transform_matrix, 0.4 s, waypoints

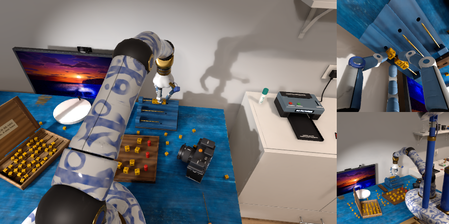R 686 -105 117, 9 2 -100, -23 97 0, 25, tips 0 -20 147, 18 10 147, -18 10 147. Base. Camera -78 -167 731, 73 3 -68, 7 -100 3
matrix: -0.970 -0.228 0.086 0.686 -0.227 0.974 0.019 -0.105 -0.088 -0.001 -0.996 0.117; gripper: 0.025; thumb: 0.000 -0.020 0.147; index: 0.018 0.010 0.147; middle: -0.018 0.010 0.147
base: 0.000 0.000 0.000

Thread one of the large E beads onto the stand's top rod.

matrix: -0.983 0.166 0.079 0.595 0.169 0.985 0.027 -0.038 -0.074 0.040 -0.996 0.129
